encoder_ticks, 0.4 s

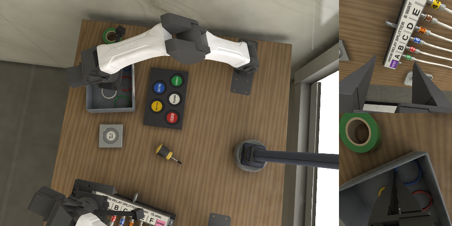R joints 21 47 66 72 104 -69, 488 -228 17, 1 -26 -96, -100 0 -1, 3. L joints 12 25 74 82 90 12, 388 220 124, 0 0 -100, 0 100 0, 75. Camera 254 63 947, 3 -16 -99, -98 -19 0
2281,2583,2801,2866,3237,1263,3,2186,2329,2887,2979,3071,2183,75

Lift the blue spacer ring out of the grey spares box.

2282,2583,2795,2872,3237,1264,0,2211,2324,2895,2971,3082,2212,71
